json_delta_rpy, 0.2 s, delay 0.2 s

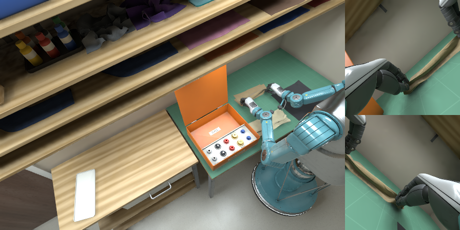R 504 -115 30, 62 -1 -79, 79 -2 62, 0, tips 14 43 126, 22 47 125, 1 49 127. L 508 85 30, 61 -1 -79, -79 1 -61, 0, tips 16 -42 124, 23 -55 126, 5 -52 124. Base. Camera -42 746 1178, 54 -14 -83, -47 -87 -16

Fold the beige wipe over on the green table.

{"right": {"position": {"x": -8.9, "y": 0.5, "z": -2.3}, "rotation": {"roll": 0.0, "pitch": 0.9, "yaw": 0.0}}, "left": {"position": {"x": -9.1, "y": -0.7, "z": -2.0}, "rotation": {"roll": 0.0, "pitch": 0.8, "yaw": -0.1}, "grip": 0.01}}
